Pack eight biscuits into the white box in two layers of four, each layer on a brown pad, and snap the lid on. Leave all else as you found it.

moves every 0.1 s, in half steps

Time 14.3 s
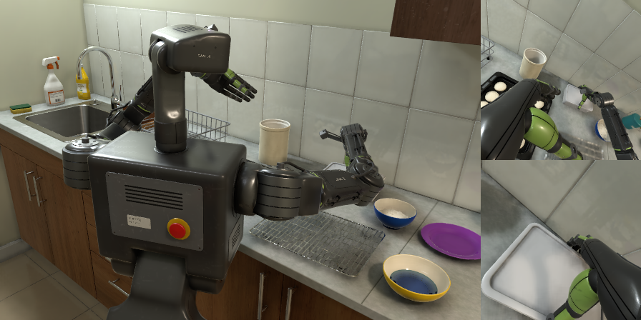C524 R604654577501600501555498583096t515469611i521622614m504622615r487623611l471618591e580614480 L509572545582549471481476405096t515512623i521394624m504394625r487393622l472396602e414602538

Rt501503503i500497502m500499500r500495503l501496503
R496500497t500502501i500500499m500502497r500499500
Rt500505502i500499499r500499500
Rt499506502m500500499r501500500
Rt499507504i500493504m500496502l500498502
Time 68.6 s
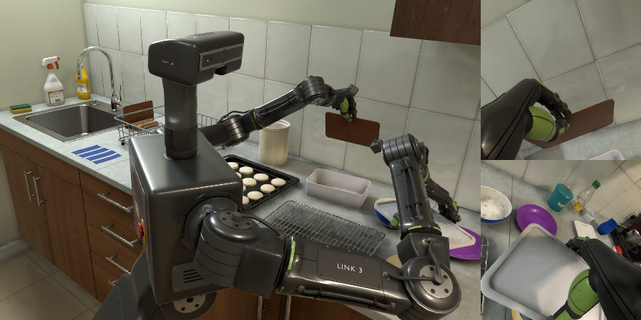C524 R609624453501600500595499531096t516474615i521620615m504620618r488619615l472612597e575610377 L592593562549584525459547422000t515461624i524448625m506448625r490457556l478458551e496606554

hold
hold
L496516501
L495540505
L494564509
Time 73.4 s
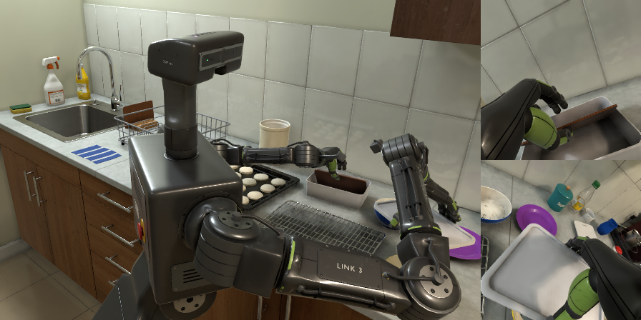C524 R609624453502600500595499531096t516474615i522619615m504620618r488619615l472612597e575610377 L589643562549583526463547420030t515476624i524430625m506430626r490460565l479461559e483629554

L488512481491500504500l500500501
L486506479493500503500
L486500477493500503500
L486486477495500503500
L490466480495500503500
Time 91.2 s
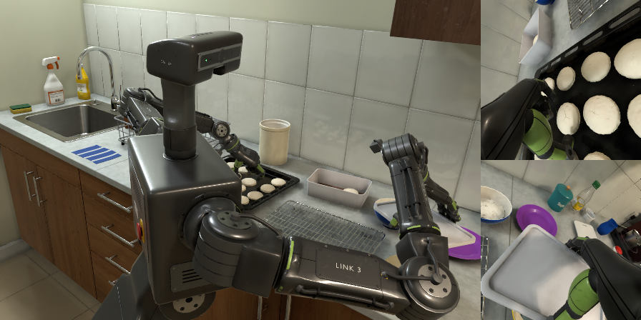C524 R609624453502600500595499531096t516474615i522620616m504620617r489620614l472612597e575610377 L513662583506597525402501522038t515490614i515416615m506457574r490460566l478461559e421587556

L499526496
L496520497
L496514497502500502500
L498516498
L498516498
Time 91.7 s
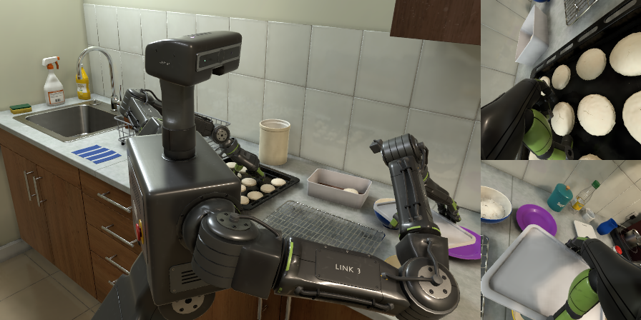C524 R609623453502600500595498531096t516474615i522620616m504620617r489620614l472612597e575610377 L514666582506596526402500522038t514490613i514416614m506457574r490460566l478461559e422588557

Li501501501
Lt501500501
Lt502500501
Lt502496496i502506493
Lt502494493
hold
Lt501500502i500501502
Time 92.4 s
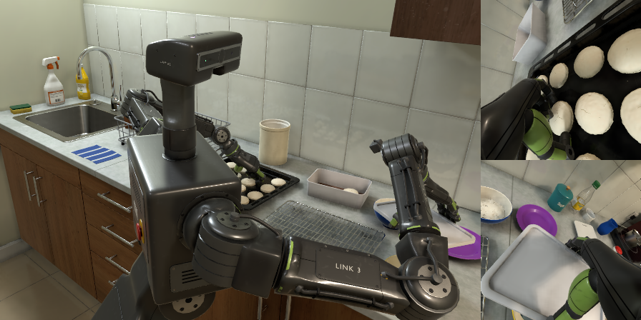C524 R609624453502600500595499531096t516474615i522620616m504620617r489620614l472612597e575610377 L513667583505596526402500522032t515486608i516420607m506457574r490460566l478461559e422589557

Lt500498504i500504503m500500498r500500499l500500499
Lt499496503i500506502m500500497r500500497l501500497
Lm500500497
Lt500495499i501506498m500500497r500500497l501499497
L496506499m500500497r500500497l501500498
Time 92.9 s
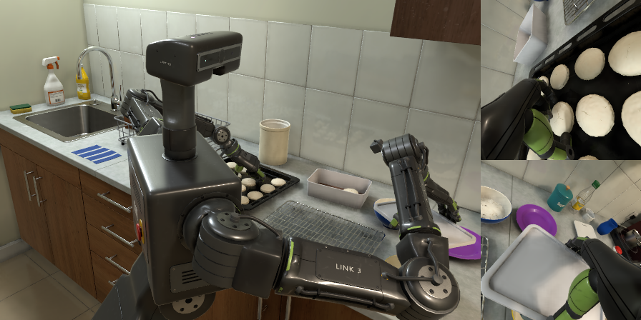C524 R609623453502600500595499531096t516474615i522620616m504620617r489620614l472612597e575610377 L514667582506596526402500522032t515486610i515421610m506456571r490460563l479460556e422589557

L496504499m500500497l500500498
L496502499m500500497r500500497l500500498
L496498497
L496496497m500500497r500499497l500499498
L498494498
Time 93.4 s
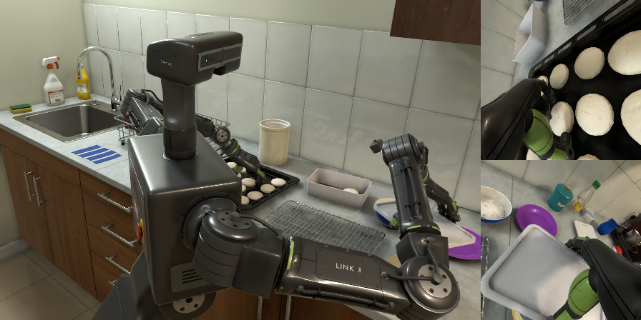C524 R609624453501600500595499531096t516474615i522620616m504620617r489620614l472612597e575610377 L514667582505597525402500522032t514486609i516421609m506456566r490460559l479460553e422588557

L498492498m500500497l500499498
L498486498m500499498r499499499
L500474498
Ri499490504 L507450497i500503499m500499500r499498500
L517430495500504498500t502495497i501503498m500500501r500499500
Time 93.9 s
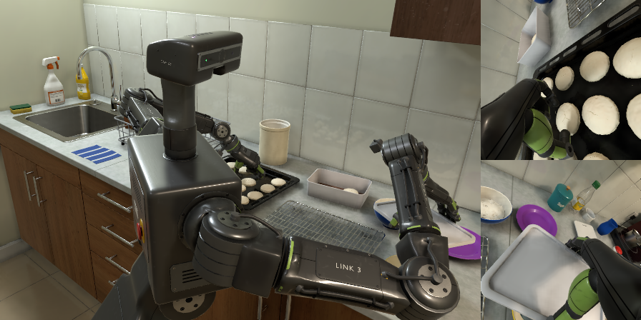C524 R609623453502600500595499531096t516474615i522620616m504620617r489620614l472612597e575610377 L514661583505597526402500522026t515482609i516426608m506455563r490458557l478459551e421587556

L547436489503514496500t502495497i501503498
L576454487505520497500t501500498i501505500m500501511r500502509l501502508
L557476489502514498500t500498499i500504501
Lt500498500i500504501
L498496498i500505500l500500502
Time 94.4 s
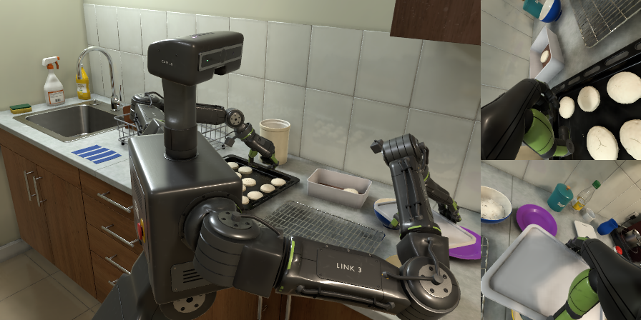C524 R610624454501600500595499531096t516474615i521620616m504620618r488619614l472612597e575610377 L526651581510596527405501532018t516477606i517432608m506456574r490460565l479461559e427592559

Lt501496500i501505500
Lt501496500i501505500
Lt501496500i501505500
L500498498t500497500i500505500
Lt500497500i500505500
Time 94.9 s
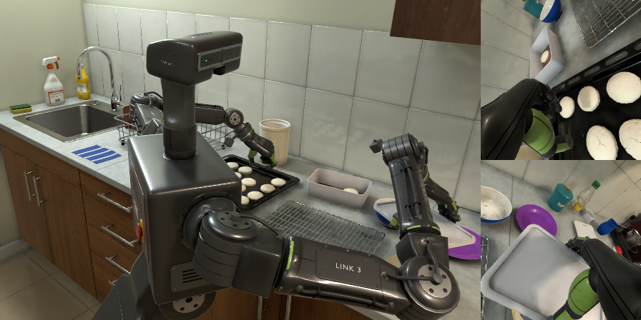C524 R609624453502600500595499531096t516474615i521620616m504620618r488619614l472612597e575610377 L526651581510596527405501532009t517472607i518439608m506456574r490459566l479461559e427592559

Lt500496500i500505500
Lt500496500i500505500
Lt500496500i500505500
Lt500496500i500505500
Lt500496500
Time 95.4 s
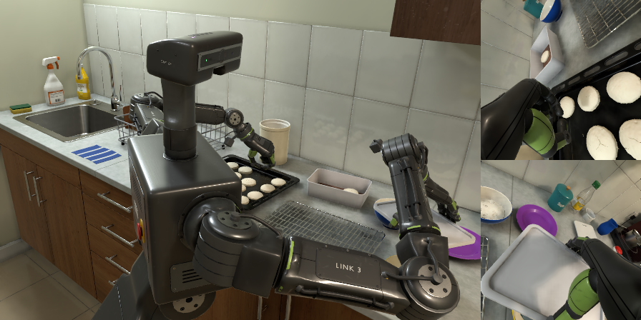C524 R609623453502600500595499531096t516474615i521620616m504620618r488619614l472612597e575610377 L526651581510596527405501532000t517466607i519447608m506456574r490459566l479461559e427592559

Lt500496500
L493498494t500509499i498485499
L482498488500504500500t499520501i497473500
L465500481500508500500t497521507i496472507
L443504470498510502500t497517507
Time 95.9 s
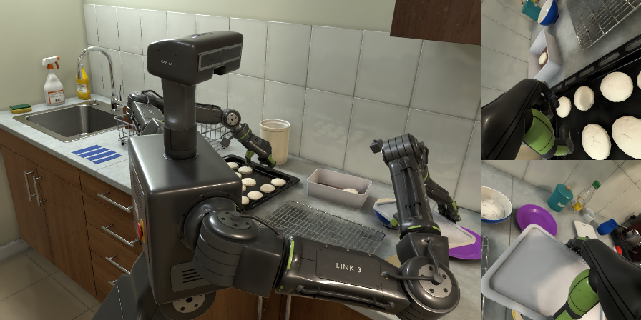C524 R609624453501600500595499531096t516474615i521620616m504620618r488619614l472612597e575610377 L522651579511596526406501535025t516481609i516424611m506456574r490459566l479461559e424590558

L428506465498512502500t499509505
L424506462498514502500
Ri501491504r500494503 L434504466498514502500
L454502476498510502500
L475502485500506502500
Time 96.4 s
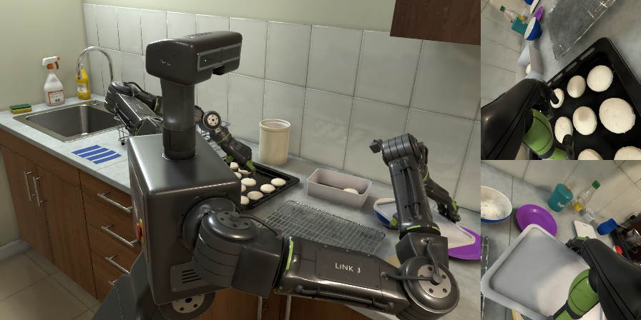C524 R609623453502600500595499531096t516474615i522620616m504620617r488620615l472612597e575610377 L505653570512597523411501545038t515489614i515417615m506456574r490459566l479461559e412581549

L489500494
Ri500491504r500493503
hold
hold
L499506496
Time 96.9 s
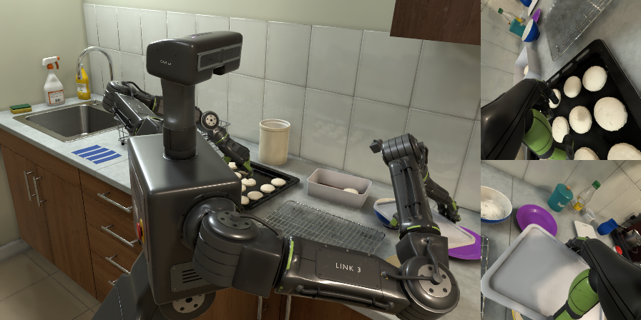C524 R609624453502600500595499531096t516474615i522620616m504620618r488620615l472612597e575610377 L504654570512597523411500546038t515489614i515417615m506456574r490459566l479461559e411581549

L499516496
L499532496
L496544497
L496540497
L498532498
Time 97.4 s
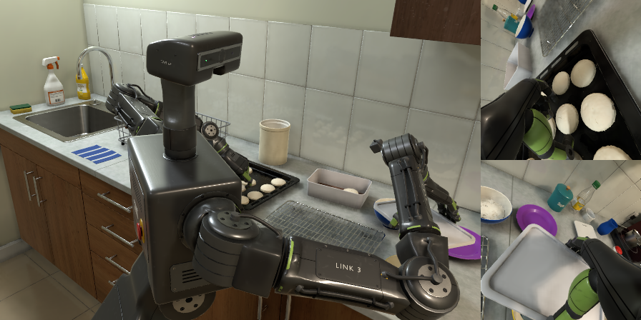C524 R609624453502600500595499531096t516474615i522620616m504620618r488620615l472612597e575610377 L504663570512597523411500546038t515489614i515417615m506456574r490459566l479461559e413583551

L499524496
L497520495
L496516497
L496518497
L498518498498500502500i501500501
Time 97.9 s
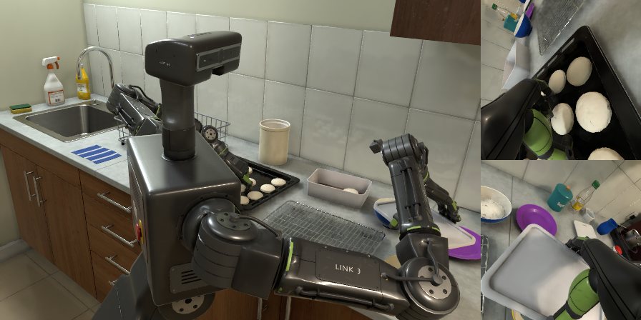C524 R609623453502600500595498531096t516474615i522620616m504620618r488620615l472612597e575610377 L504666569513596524411501546038t514490613i514417614m506456574r490459566l479461559e414584552

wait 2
Lt502500501
Li502500501
hold
Lt503500502i502500502
Lt502494494i501505494
Li501505493
Li501506494
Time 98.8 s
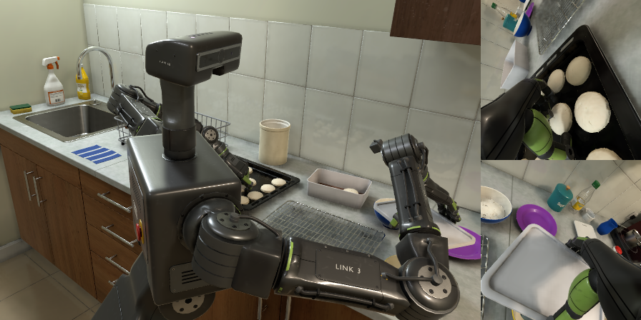C524 R609624453502600500595499531096t516474615i522620616m504620618r488619615l472612597e575610377 L504667569513597523411501546031t515485608i515420609m506456574r490459566l479461559e414584552

Li500502500
Lt500499501i500503501m500500499
Lt500496501i500505501m500500497r500500497l500500498
L496504497t501495500i501506500l501500497
Li501506499m500500497r500500497
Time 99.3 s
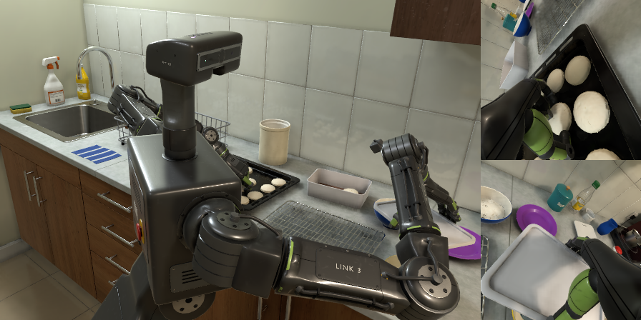C524 R609623453502600500595499531096t516474615i522620616m504620618r488620615l472612597e575610377 L504667569513597522411501546030t515484607i516422608m506456572r490459564l479461558e415585552

L496502497t501495499m500500497r500500497l501499497
L496500497m500500497
L496498497m500500497r500500497l500500498
L496496497m500500497r500499497l500500498
L498492498
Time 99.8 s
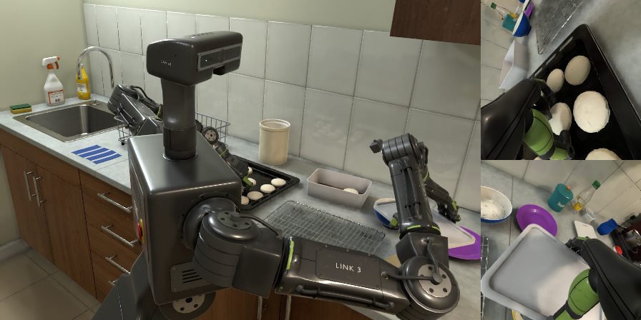C524 R609624453502600500595499531096t516474615i522620616m504620618r488620615l472612597e575610377 L504667569512597522411501546029t516484607i516422608m506456567r490459560l479460554e414584552

L498490498m500500497r500499497l500499498
L498488498
L498484498m500500497r500499498l500499498
L504464499
L513434499500502498500
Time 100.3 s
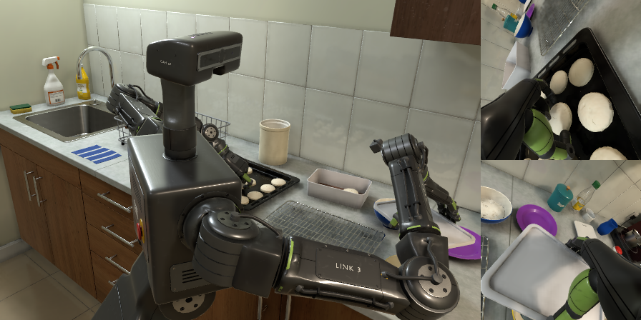C524 R609623453502600500595499531096t516474615i522620616m504620618r488620615l472612597e575610377 L504663570512597522411501546029t516484607i516422608m506456563r490458556l478459551e413583551

L535428497502506498500
L570444498505510497500m500499499r500499499l500499500
L596464501505512497500
L606472501505514495500
L608478502505516495500
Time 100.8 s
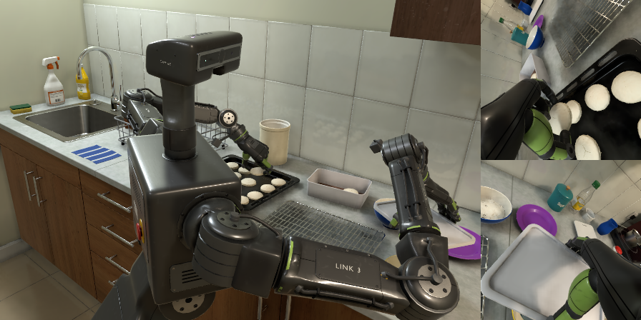C524 R609624453502600500595499531096t516474615i522620616m504620618r488620615l472612597e575610377 L523650570517595524416501554030t516484607i516422608m506455562r490457556l478458551e424590558

L606482501505516495500
L606486499507514495500
L608492500507514493500
L608496502507514493500e610546510
L608500502507514495500e610534502
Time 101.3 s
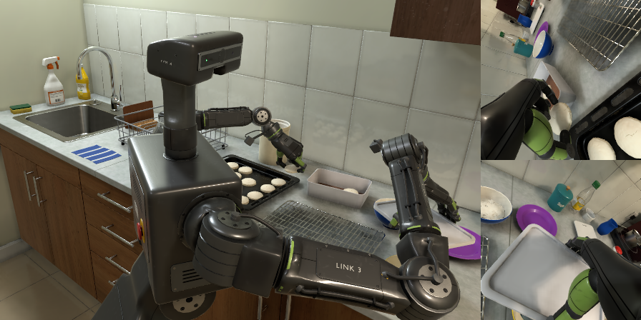C524 R609623453502600500595499531096t516474615i522620616m504620618r488620615l472612597e575610377 L550647572524594526423502564030t516484607i516422608m506455562r490457556l478458551e451606565

L608498502507514495500
L608498502507514495500
L606496501507514493500
L605496503507514493500
L581496502505510495500
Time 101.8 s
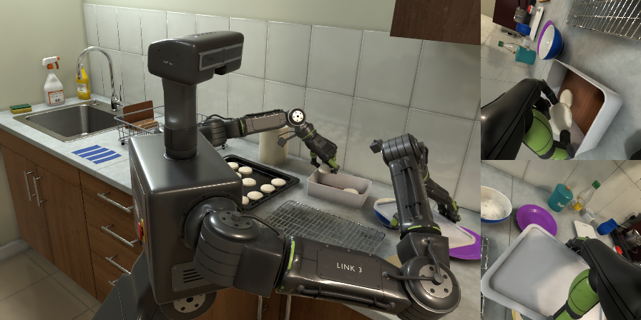C524 R609624453502600500595499531096t516474615i522620616m504620618r488619615l472612597e575610377 L583647573532591527434501575030t516484607i516422608m506455562r490457556l478458551e483611560

Ri499490504r501493503 L539496498
L506496499502500498500
L494496501502500498500
hold
L498498498
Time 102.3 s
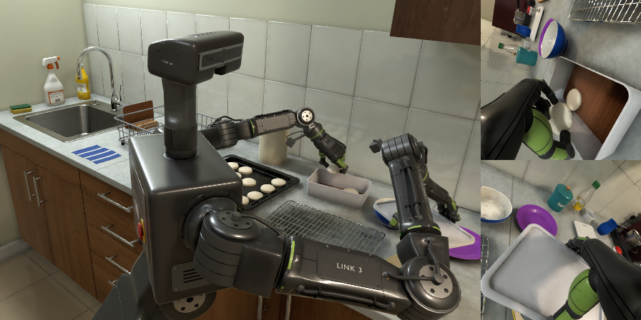C524 R609623453502600500595498531096t516474615i521620616m504620618r488619615l472612597e575610377 L588647573534590528436501576030t516484607i516422608m506455562r490457556l478458551e488611558

L499514496
L496540497
L494558499
L496562497502500498500e501520496
L496552497e503516496
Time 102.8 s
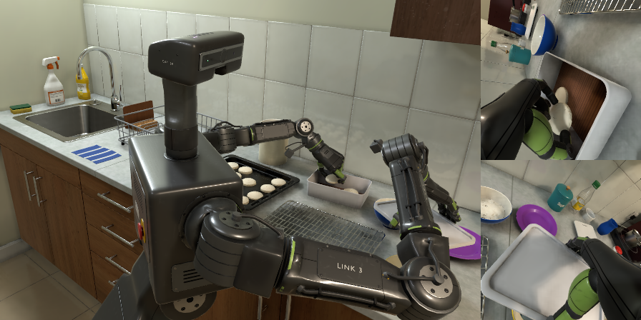C524 R609624453501600500595499531096t516474615i521620616m504620618r488619615l472612597e575610377 L588658573534590528436500577030t516484607i516422608m506455562r490457556l478458551e487615557

L498536500
L499522496
L499512496
L498504498
hold
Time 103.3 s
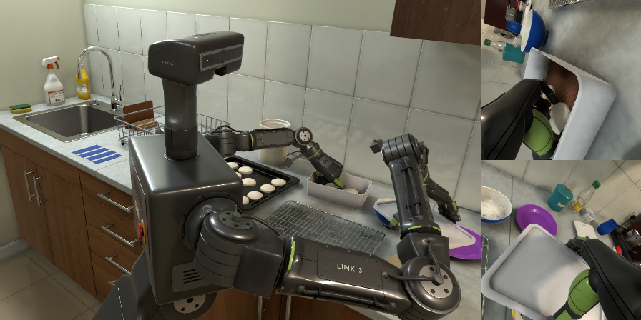C524 R609623453502600500595499531096t516474615i521620616m504620618r488619615l472612597e575610377 L588665573534590528436500576030t516484607i516422608m506455562r490457556l478458551e487618556

hold
L497496495t500496499i501504499
L497494495t500499500i500501500
L495490495t500501502i500499502
L495482495t499503503i499497505
